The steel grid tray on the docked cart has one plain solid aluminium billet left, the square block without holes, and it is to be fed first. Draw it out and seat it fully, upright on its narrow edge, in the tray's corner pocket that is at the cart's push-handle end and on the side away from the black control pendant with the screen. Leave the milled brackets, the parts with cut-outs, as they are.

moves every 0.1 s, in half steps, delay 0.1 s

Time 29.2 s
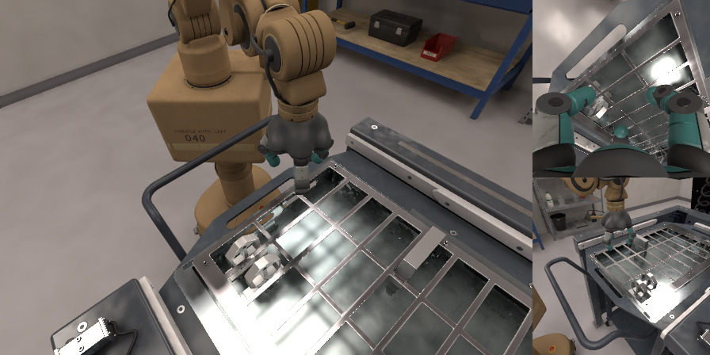C549 R513594335501600498587499451073t500453619i540523619m460523619e468495422

R598514446497520497500
R598516446497518497500
R598518446499518496500
R598522446499520496500
R597526448499520498500
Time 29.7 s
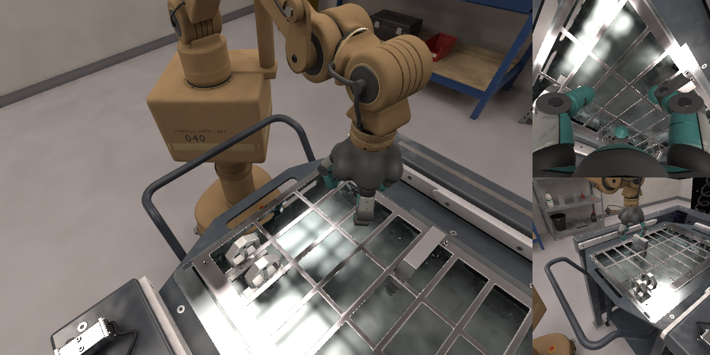C549 R538598322502600497577496436077t500452620i542524620m458524620e482510409

R595530447497518497500
R595534449497518497500
R585538453497518497500
R573540459497514497500
R553536470497510497500
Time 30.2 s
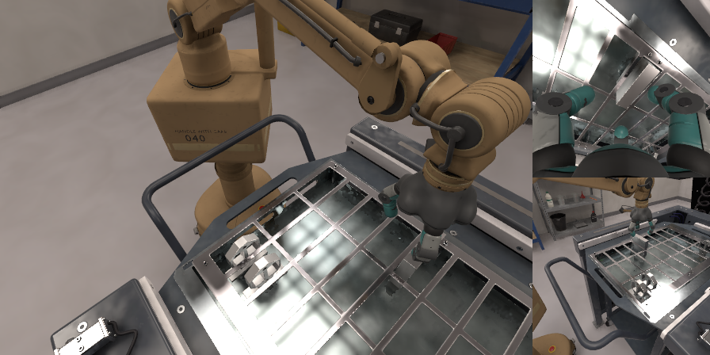C549 R561607310503600495566495425077t500452620i542524620m458524620e495536398

R535528479499506498500
R521518487499504498500
hold
hold
hold
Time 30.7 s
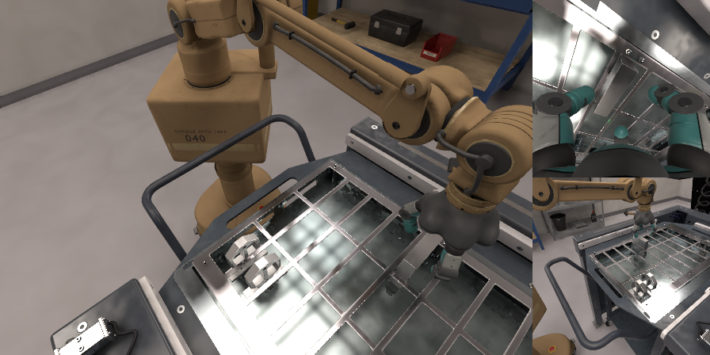C549 R566612307504600495564493423077t500452620i542524620m458524620e498547396

R500500500
R500500500
R499502502t500502500i498499500m502499500
R497510503t500506500i495497500m505497500
R497522503t500509500i492495500m508495500
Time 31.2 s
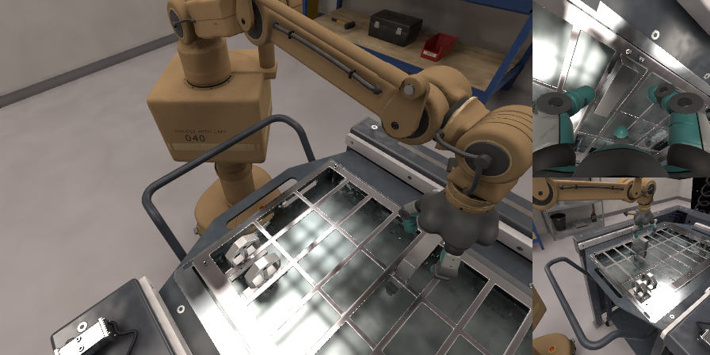C549 R566612307504600494564493423076t500452620i542524620m458524620e498547396

R497534503t500511500i490494500m510494500
R499538502t500511500i489494500m511494500
R499538502t500512500i489494500m511494500
R500532500t500512500i489494500m511494500
R500522500t500512500i489494500m511494500
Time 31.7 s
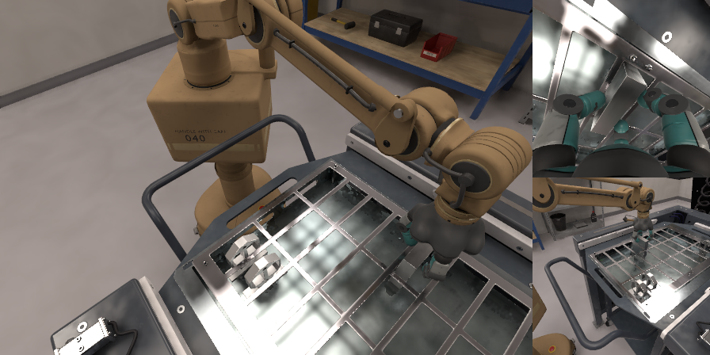C549 R566622307504600494564493423042t500469620i528516620m472516620e499549396

R500514500t500503499i495497498m505497498
Rt500509493i487492490m513492490
Rt500519485i478487478m522487478
Rt500524481i476486474m525486474
Ri480488480m520488480
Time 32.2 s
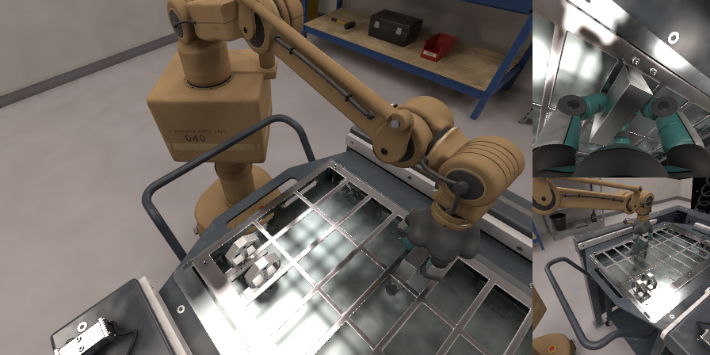C549 R566624307504600495564494423027t500470619i518510615m482510615e499551395

Ri484490484m516490484
Rt500525482i485490485m515490485
Ri486490485m514490485
Ri486490486m514490486
Ri486489486m514489486
Ri487489486m513489486
Ri487489486m513488486
Ri487488486m513488486
Rt500526481i488488486m513488486
Ri488488486m512488486
R499496502i488488486m512488486
Ri488488486m512487486
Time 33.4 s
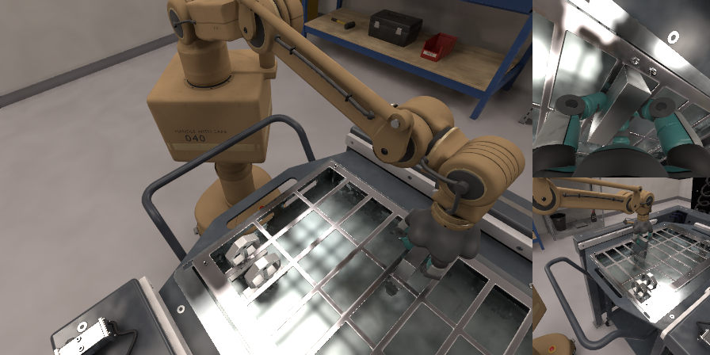C549 R566624307504600494564493423025t500469619i516509615m484509615e499551395

Ri489487486m511487486
Rt500526480i489487487m511487486
Ri489487487m511487487
Ri490487487m511487487
R498484501i490487488m510487487
R498468499i490487488m510487488
R498444499i491487488m510486488
R500424500t500527479i491486488m509486488
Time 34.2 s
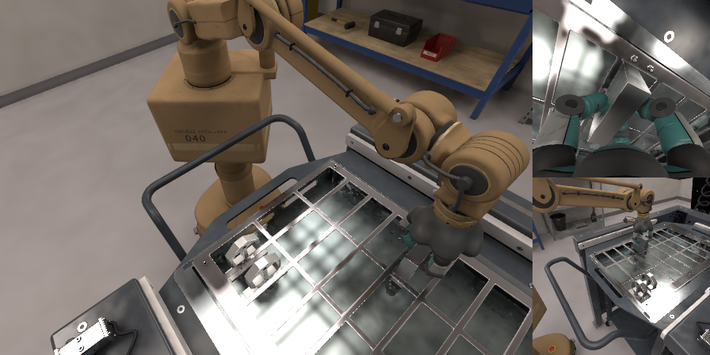C549 R566620307504600494564493423025t500469619i516509615m484509615e498549396

R499412502i491486488m509486488
R497416503i492486489m509486488
R488434511i492486489m508486489
R478452525i492486490m508486489
R461468547i493486490m507486489
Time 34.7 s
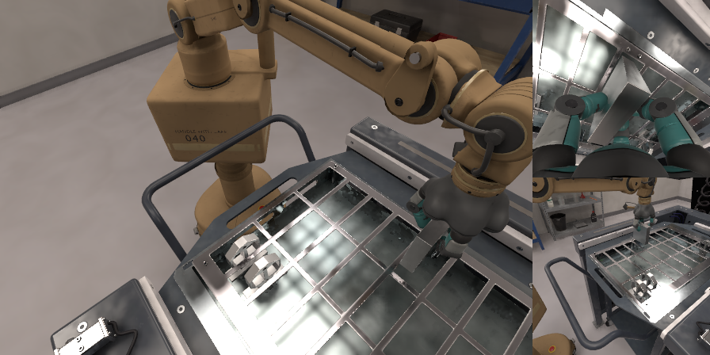C549 R565603308504600494564493423025t500470619i516509615m484510615e497542397

R444480567502500501500t500527478i493486489m507486489
R434488580i494486490m507485489
R428494585503500503500i494485490m506485490
R428496587505500504500i494485490m506485490
R425496588505500504500i495485491m506485490
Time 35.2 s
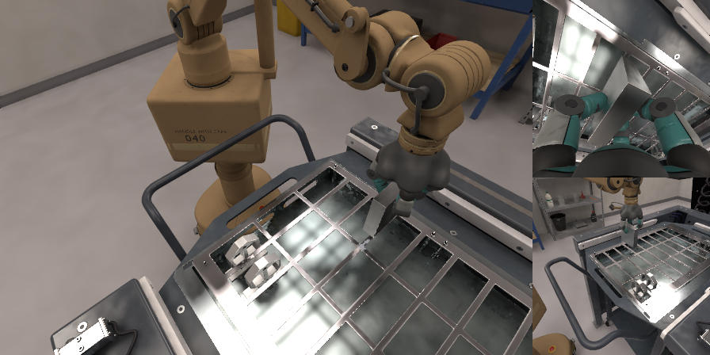C549 R550600326503600495564494423025t500470619i516510615m483510615e488514409

R426498586505500504500i495485491m505485491
R426502586t500527478i495485491m505485491
R432504580503500503500i496485492m505485491
R441508570t500527477i496485491m504485491
R455508553i496485492m504484491
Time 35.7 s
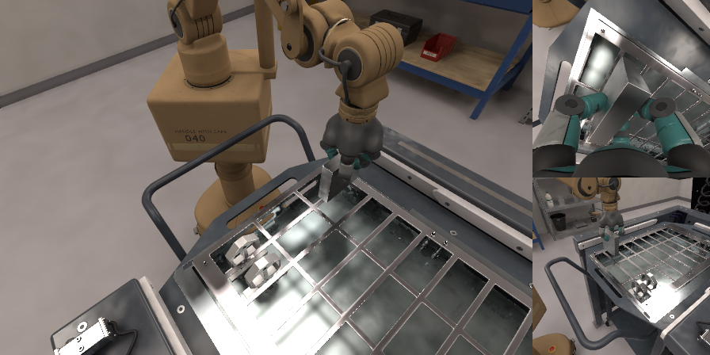C549 R532602347502600497564497423025t500470618i517510615m483510615e477498422

R468510536i496485492m504484491
R482506520i497485492m504484492
Ri497485492m504484492
R499496502t500524484i482490481m518490481
hold
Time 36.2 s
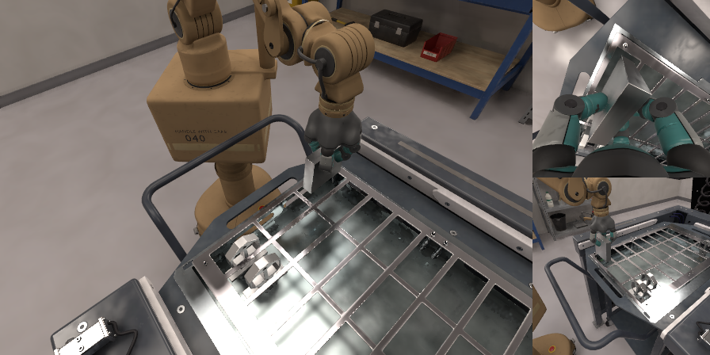C549 R526604354501600498564498423025t500470618i517510614m483510615e474494426

R499494502502500501500
R499502502498502499500
R499512504492502498500
R499524504493500496500t500526483i484491483m516491483
R499532504
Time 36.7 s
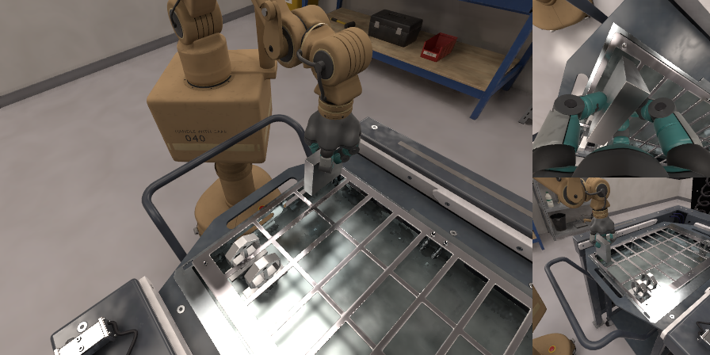C549 R526607354502600495563495423024t500469619i515509614m485509614e474494426

R498542499
R500548500
R499548502
R499540502
R498528501
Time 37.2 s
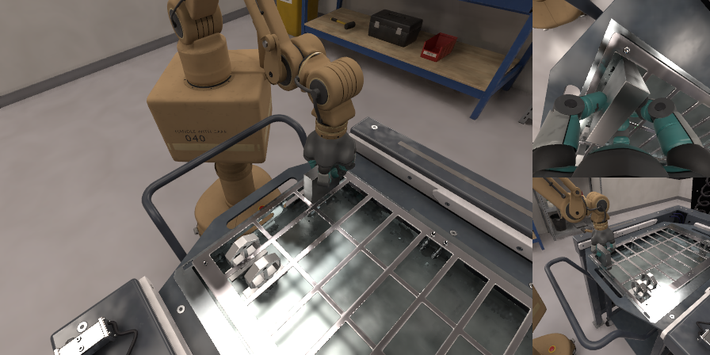C549 R526619354503600494563494423024t500468619i515509614m485509614e478499421

R498518499
R498510501
R499504502
R499500502
Rt500526482i486490484m515490484
Ri486490484m514490484
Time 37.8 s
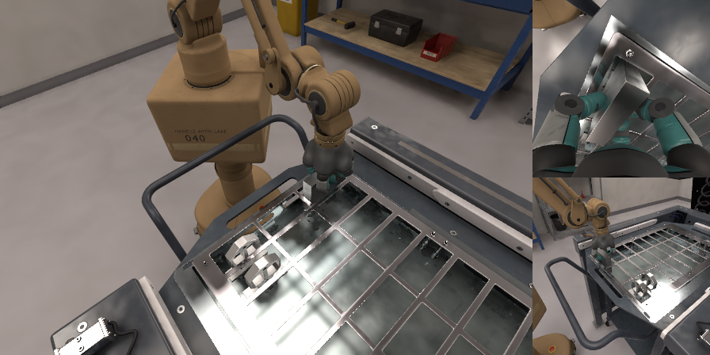C549 R526624354503600495563494423023t500468619i515509614m485509614e480502418

Ri486490484m514490484
Rt500525483i486491485m514490485
R500502500t500513493i493495493m507495493
R500500500t500499500i499500500m501500500
R499498502i501500500m499500500
hold
R500498500498500499500t500500499i501501500m499501500
Rt500499500i502501500m498501500
R500494500t500496499i507504501m493504501
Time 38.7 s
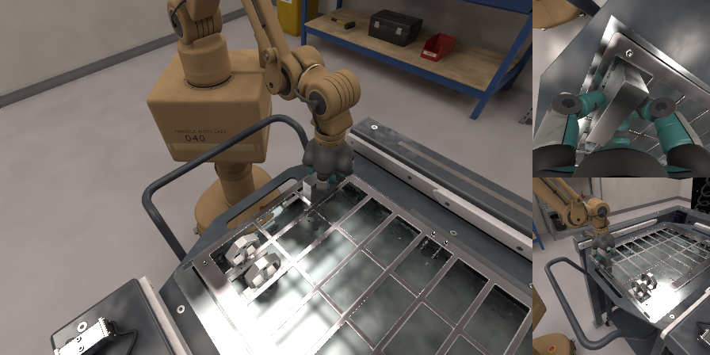C549 R526623354503600494563493423027t500465619i516509614m484509614e480502418

R499488502t500491500i517510504m483510504
R499470502t500488500i524514504m476514504
R499450502t500488501i528516503m472516503
R499428502t500491501i517510502m483510502
R500414500t500495500i507504501m493504501
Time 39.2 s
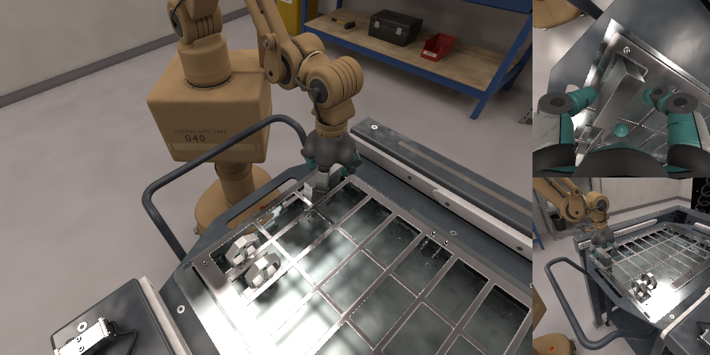C549 R526614354503600494563493423077t500451620i542524619m458525619e476497423

R498408499t500499500i500500501m500500501
R498410499t500501500
R499426502
R499446502t500501500
R500468500
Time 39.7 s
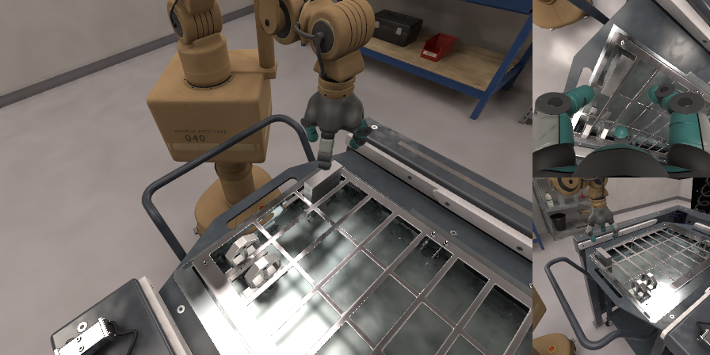C549 R526595355503600494563493423078t500451620i543525620m457525620e470490431

hold
hold
hold
hold
hold
